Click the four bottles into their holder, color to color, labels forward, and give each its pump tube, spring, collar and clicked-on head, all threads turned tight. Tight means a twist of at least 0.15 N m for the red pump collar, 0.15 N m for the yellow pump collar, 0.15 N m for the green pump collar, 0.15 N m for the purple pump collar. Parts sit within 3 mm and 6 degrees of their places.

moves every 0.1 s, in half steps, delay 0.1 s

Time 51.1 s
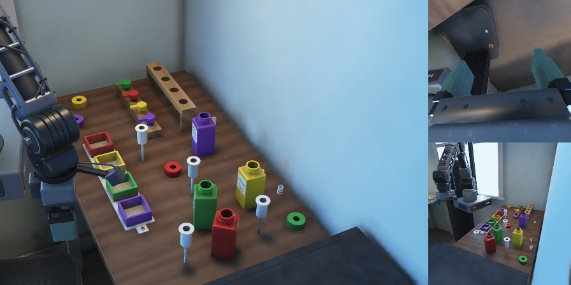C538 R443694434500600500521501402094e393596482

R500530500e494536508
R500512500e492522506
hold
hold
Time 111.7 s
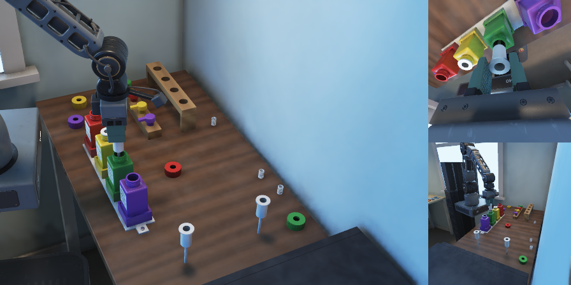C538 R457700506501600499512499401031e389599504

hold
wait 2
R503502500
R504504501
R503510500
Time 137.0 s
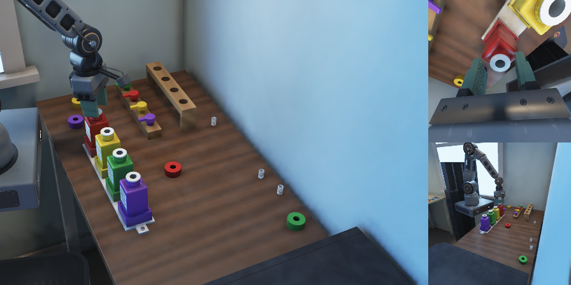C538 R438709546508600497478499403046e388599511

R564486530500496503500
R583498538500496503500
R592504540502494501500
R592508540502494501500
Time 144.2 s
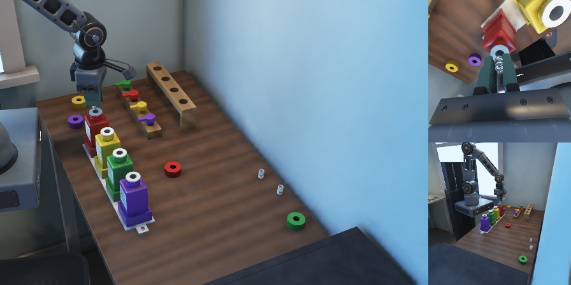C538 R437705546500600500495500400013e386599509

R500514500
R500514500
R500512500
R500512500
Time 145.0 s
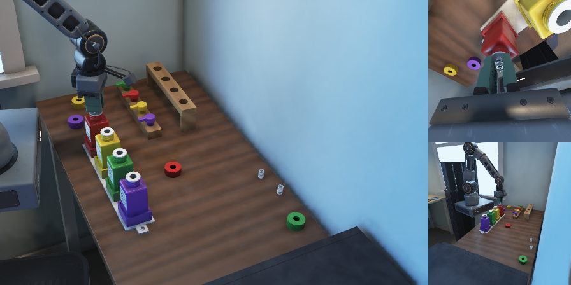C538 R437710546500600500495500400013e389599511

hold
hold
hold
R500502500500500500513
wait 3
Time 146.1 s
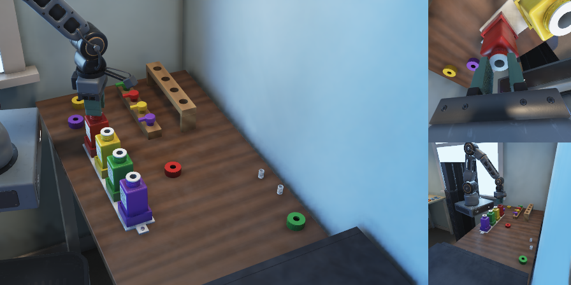C538 R437711546500600500495500400026e390599512

R501486498500500500506
R505468491500498500500
R516458469500494500500
R530458445500492500500
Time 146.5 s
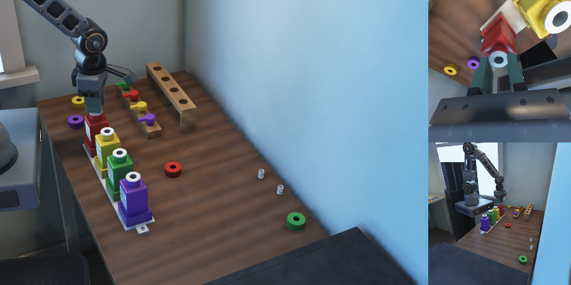C538 R437707545500600500495500400026e387599510

R544474425500490500500
R552492413498490499500
R553506409497490500500
R551510410497488500500
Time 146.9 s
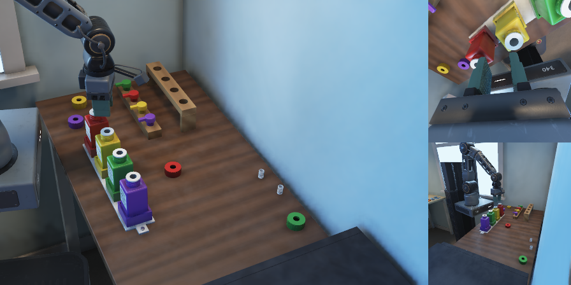C538 R446701530500600501502501400032e384598506

R554512407498488499500
R553512409498490499500
R554514407497490500500
R553514409497490500500
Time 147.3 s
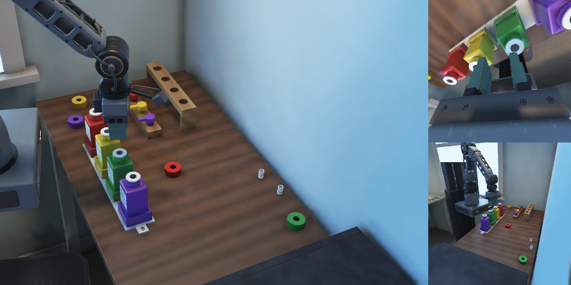C538 R458702510500600501511501401032e392599504

R554512407500488500500
R553512409500488500500
R554514407498490499500
R554514407498490499500
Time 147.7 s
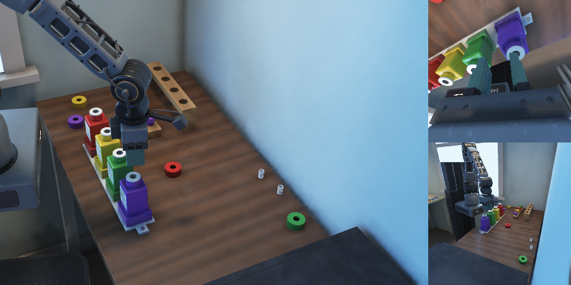C538 R470705490499600501519501402032e404603499

R554512407498488499500
R553512409498488499500
R554514407497490500500
R554516410497490500500
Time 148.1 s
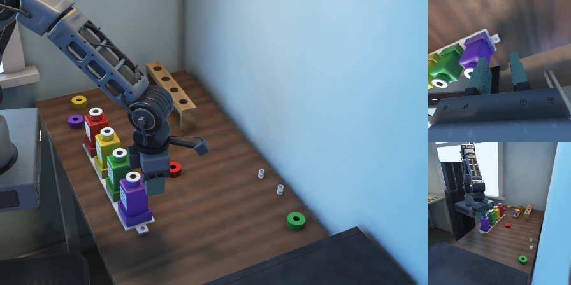C538 R482707470500600501527501404032e415608491

R554520410500490500500
R551526410500490500500
R550536414498490499500
R549548419498488499500
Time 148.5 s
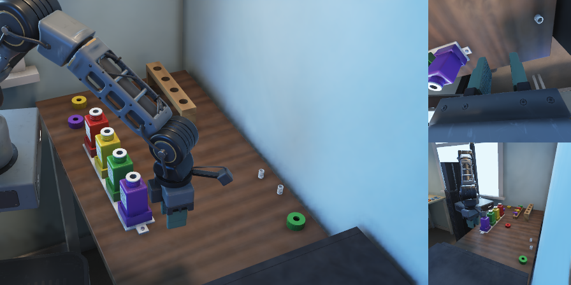C538 R493710450499600501535501406032e426619481

R542566431498488499500
R532578446498490499500
R520572467500492500500
R510564485500494500500
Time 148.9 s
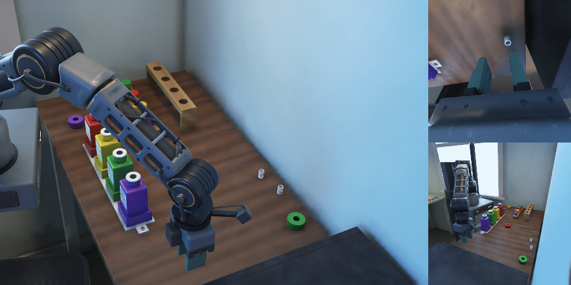C538 R502723435500600500542500409032e436634471

R504548495498496499500
R501534498
R500518500
hold
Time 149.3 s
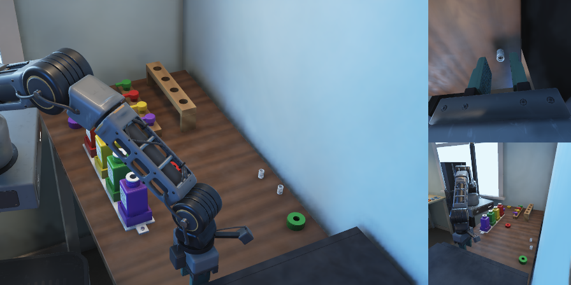C538 R503733433500600500545500411032e439641469

hold
R502518501
R502532501
R500536500
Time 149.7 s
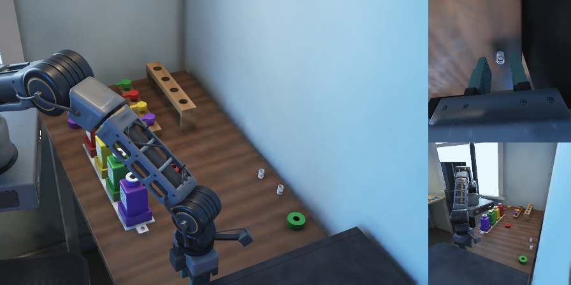C538 R504735433500600500545500411032e440642469

R500528500
R500516500
hold
hold
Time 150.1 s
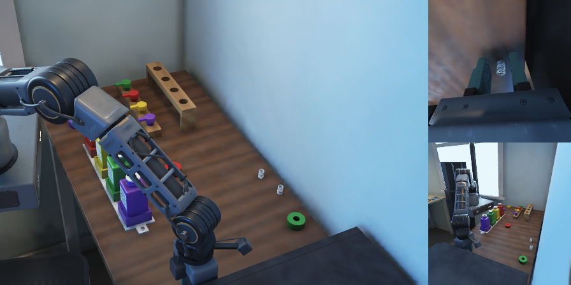C538 R504741433500600500545500411032e441646468

R500502500500500500478
hold
hold
hold
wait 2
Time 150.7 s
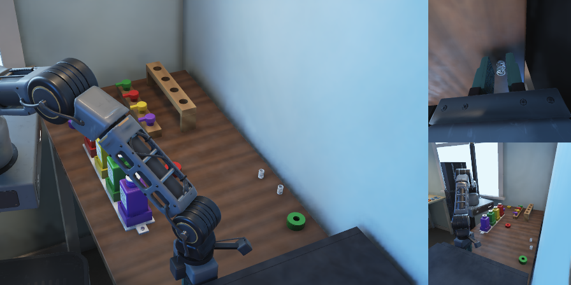C538 R504741433500600500545500411018e441646468

hold
hold
R500502500500500500497
R500502500500500500497
R500502500500500500497
R500502500500500500506
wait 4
R500486500
R499466502
R493442512
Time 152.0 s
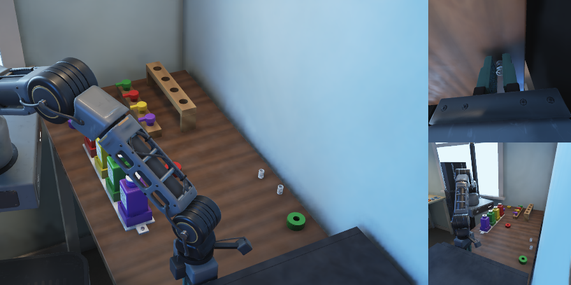C538 R504739433500600500545500411013e441645468

R484426526
R473424542
R463428557
R455438569
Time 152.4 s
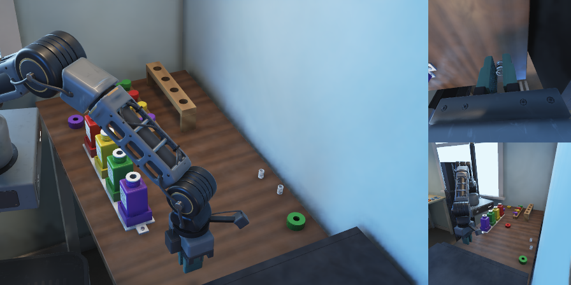C538 R500724438500600500545499411013e435632473

R452450577
R449460583
R446466587
R446472587
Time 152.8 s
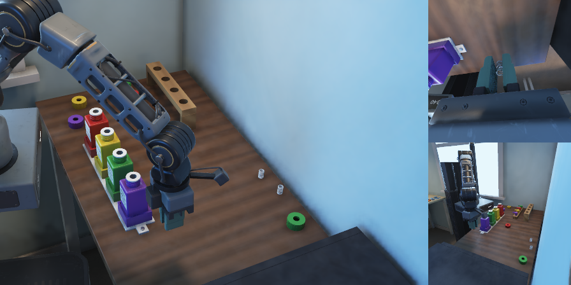C538 R490712455500600499545499411013e424616483

R446474587
R447476586
R448478582
R457484568
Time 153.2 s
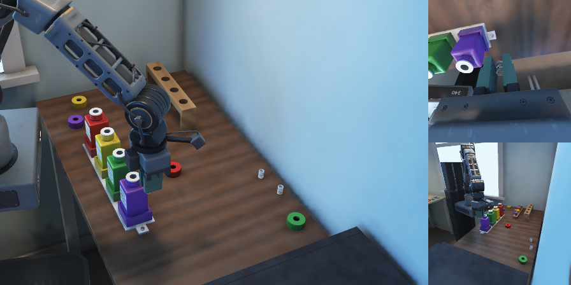C538 R477705474500600499545499411013e411606493

R469494553
R480508533
R489516519
R496512507
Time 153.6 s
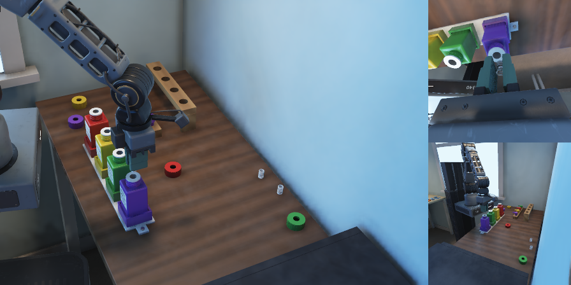C538 R470703485500600499545500411013e403602498

R499506502
hold
hold
hold
R501506498
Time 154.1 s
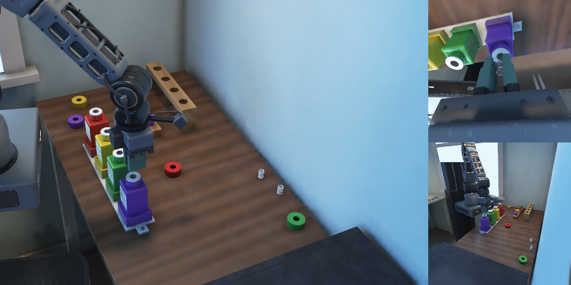C538 R469704486500600500545500411013e403602499

R501510498
R501512498
R500512500
R500512500
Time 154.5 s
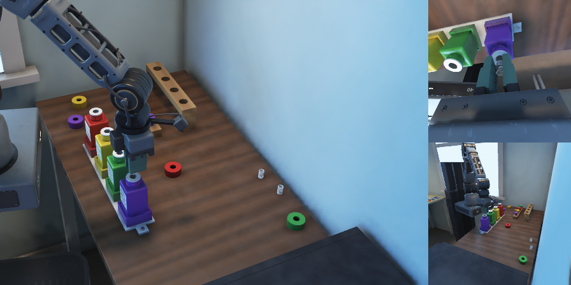C538 R469706486500600500545500411013e404603498

R500512500
R500514500
R500514500
R500512500
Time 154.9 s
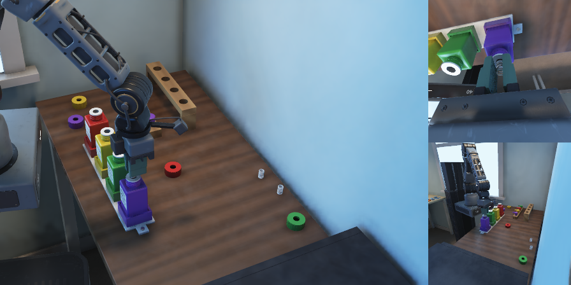C538 R469709486500600500545500411013e406603498

R500512500
R500512500
R500512500
hold
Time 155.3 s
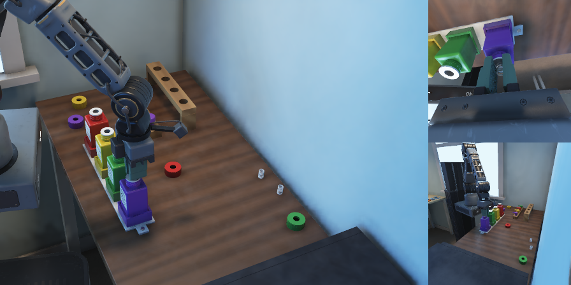C538 R469711486500600500545500411013e407604498

hold
hold
R500502500500500500513
hold
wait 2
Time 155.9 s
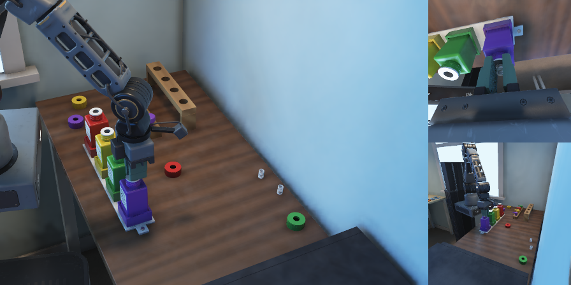C538 R469711486500600500545500411013e408604498

hold
hold
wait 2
R509492505500500500506
R521484512
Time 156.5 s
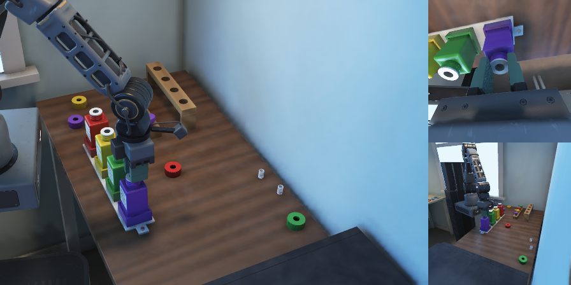C538 R469711486500600500545500411026e408604498

R546496526
R570516538
R585528545
R587532546
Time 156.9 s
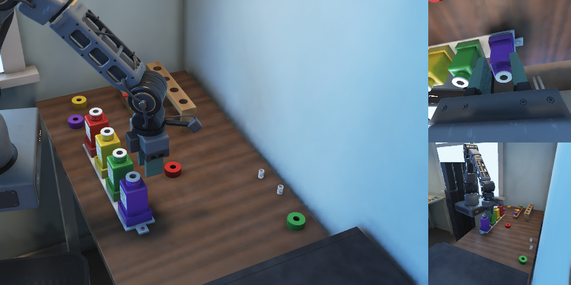C538 R479710492500600500545500411032e414607499

R590534549
R590534549
R590534549
R590534549
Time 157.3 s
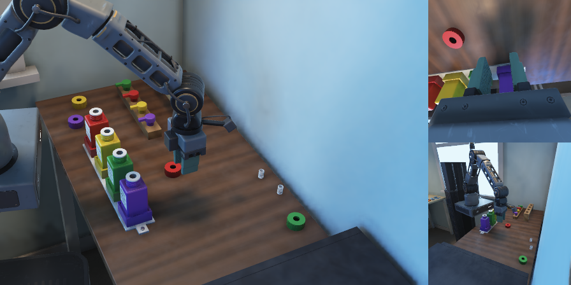C538 R498717502499600499545500411032e430618503

R588534547501500498500
R589532546
R591534547
R587534546
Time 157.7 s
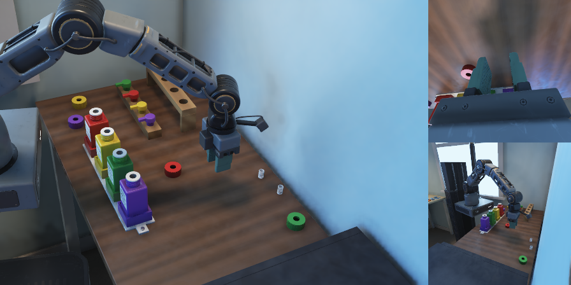C538 R518724513499600500545500411032e444634508

R570532538
R549528525
R530528514
R515526507
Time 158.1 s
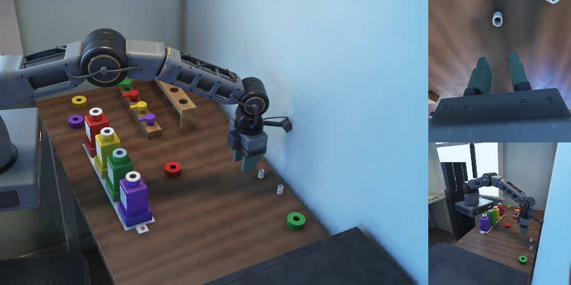C538 R533731521499600500545500411032e453655512

R507516504
hold
hold
hold
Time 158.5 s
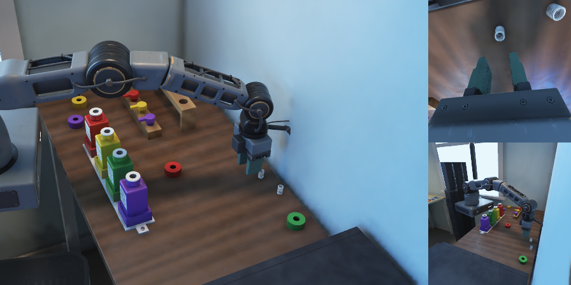C538 R535734523500600500545500411032e454660512

B504500500
B512500500
B519500500
B516500500
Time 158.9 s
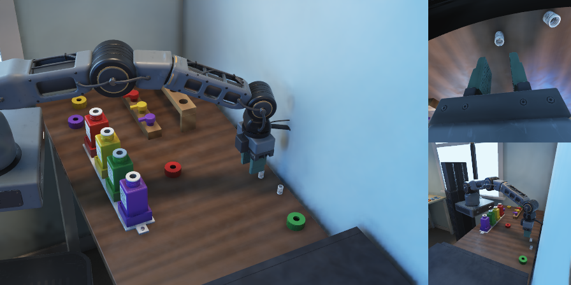C538 R538734523500600500545500411032e457660513

hold
hold
hold
hold
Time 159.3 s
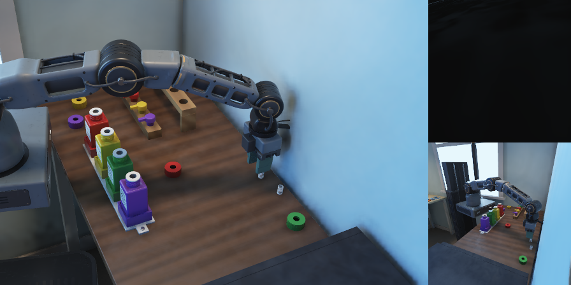C538 R541734524500600500545500411032e461660514

hold
hold
R498516499
R498530499
R498534499
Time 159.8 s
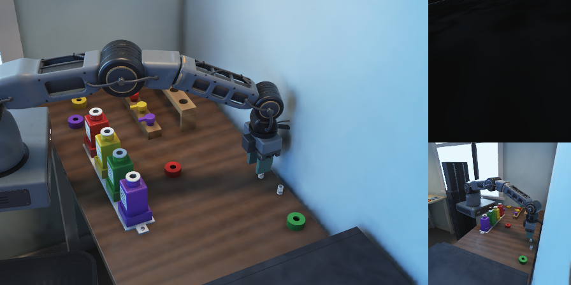C538 R541735524500600500545500411032e461660514

R500526500
R500516500
hold
hold
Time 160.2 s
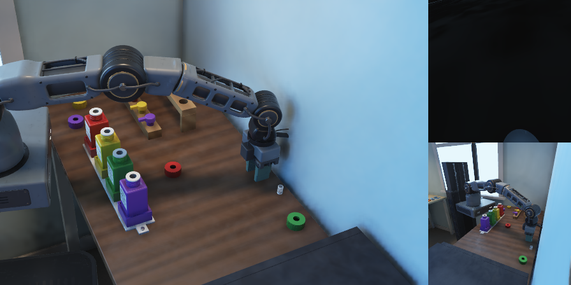C538 R541741524500600500545500411032e461664514

R500502500500500500478
R500502500
hold
hold
hold
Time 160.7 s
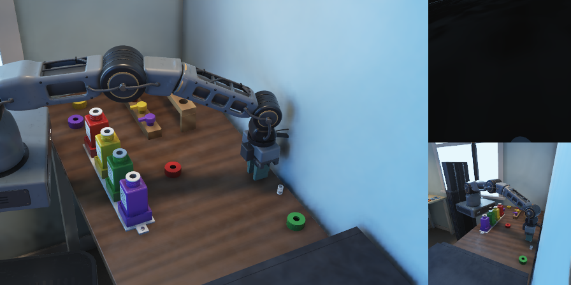C538 R541741524500600500545500411013e461664514

hold
hold
R500502500500500500497
R500502500500500500497
R500502500500500500497
R500502500500500500497
R500502500500500500497
R500502500500500500506
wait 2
R500486500
R496468499
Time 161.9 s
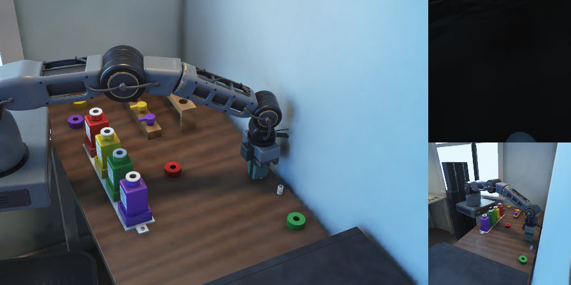C538 R541740524500600500545500411013e461664514

R480448496
R461438491
R436440486
R416450482
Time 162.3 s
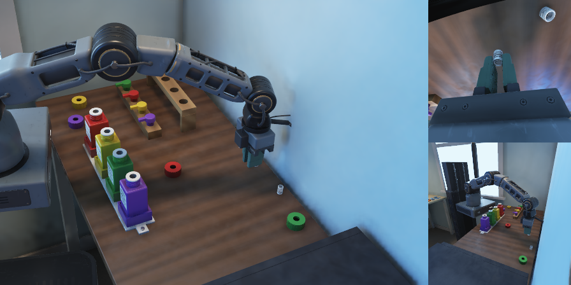C538 R535728522500600500545500411013e458650513

R407460480
R403466479
R403472479
R403474479
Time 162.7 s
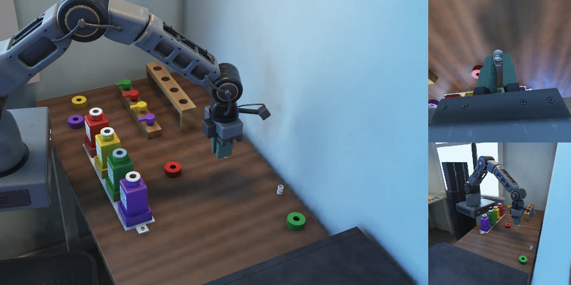C538 R514719518501600500545500411013e444626511

R403474479
R403474479
R406474479
R403474479
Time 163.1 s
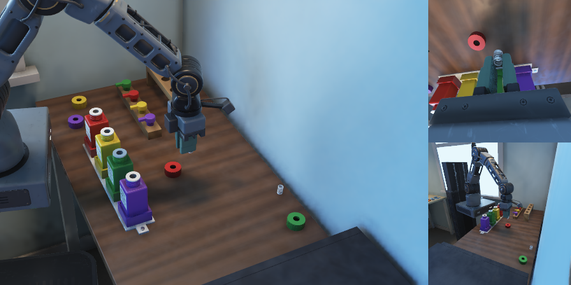C538 R493712513500600500545500411013e428612508

R403474479
R403472479
R403472479
R410476480
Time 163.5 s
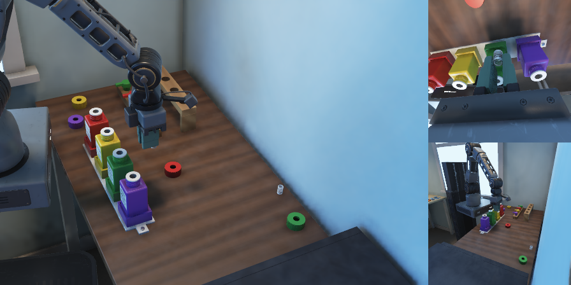C538 R471706508501600500545500411013e409602506

R426484483
R443494487
R467506493
R483514496
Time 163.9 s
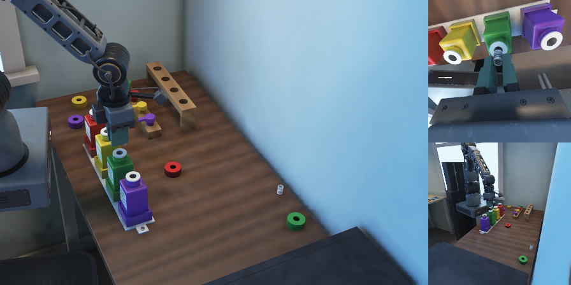C538 R456703505500600500545500411013e391598505

R494512498
hold
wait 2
R500504500
R500508500
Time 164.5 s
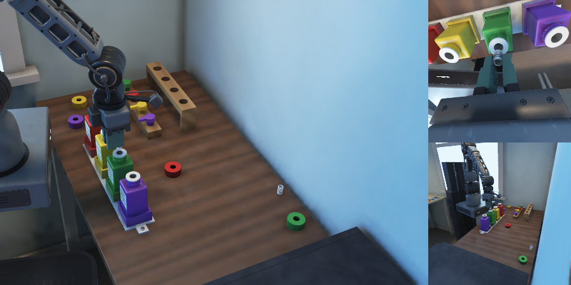C538 R455704504500600500545500411013e391598505

R500512500
R501514498
R501514498
R500512500
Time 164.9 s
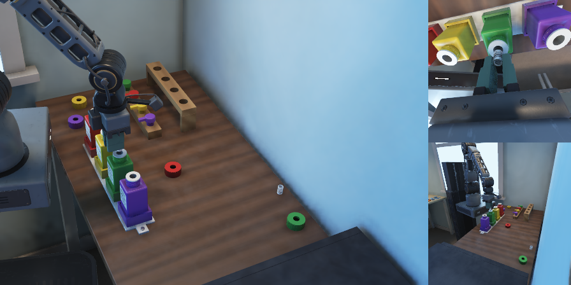C538 R455706504500600500545500411013e393599505

R502512501
R502512501
R500512500
R498512499
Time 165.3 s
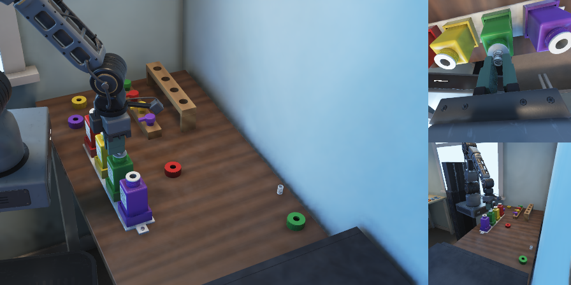C538 R455708504500600500545500411013e395599505

R500512500
R500514500
R500512500
hold
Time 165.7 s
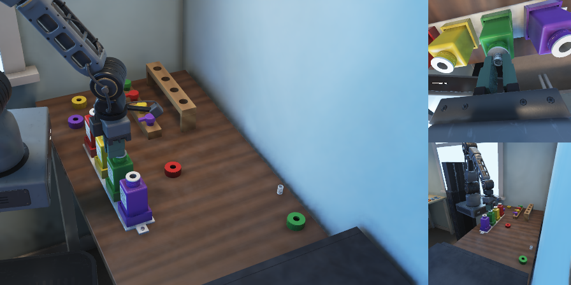C538 R455711504500600500545500411013e397599505

hold
hold
R500502500500500500513
hold
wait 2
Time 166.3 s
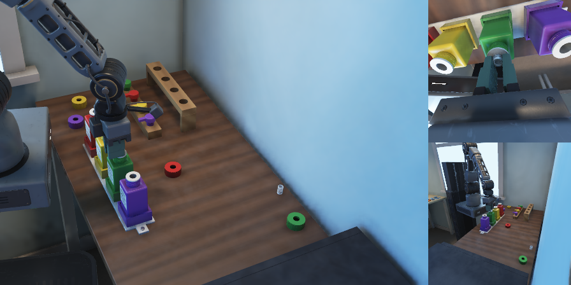C538 R455711504500600500545500411017e397599505

hold
hold
hold
hold
R506486499500500500506
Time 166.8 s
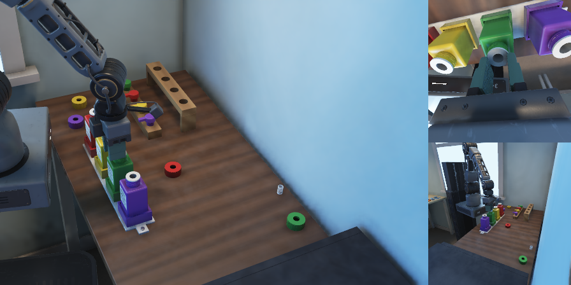C538 R455711504500600500545500411026e397599505

R516472500501500498500
R546476501503500497500
R577492504501500496500
R597510505502500494500
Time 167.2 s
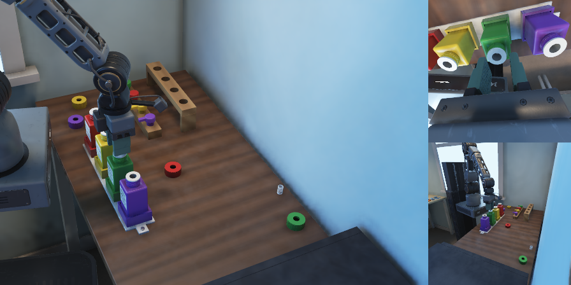C538 R460706504501600501545500411032e397599504

R603524505504500493500
R606530504504500493500
R604530506502500494500
R603530505502500494500
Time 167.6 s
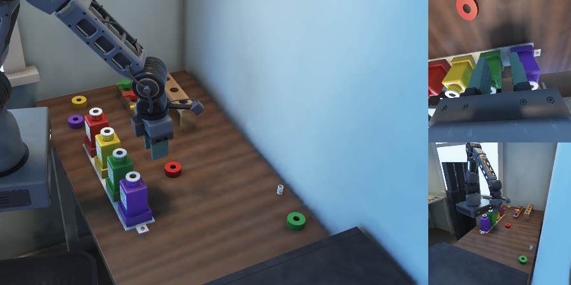C538 R482710506505600503545500411032e415605504

R604532503504500493500
R604532503504500493500
R603530505504500493500
R604530506504500493500
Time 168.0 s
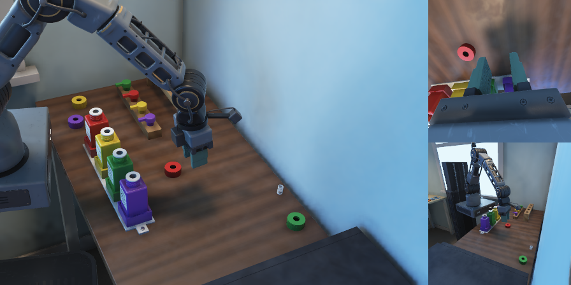C538 R504717507509599505545500411032e433615504

R603530505502500491500
R606530504502500491500
R604530503504500493500
R603530505504500493500
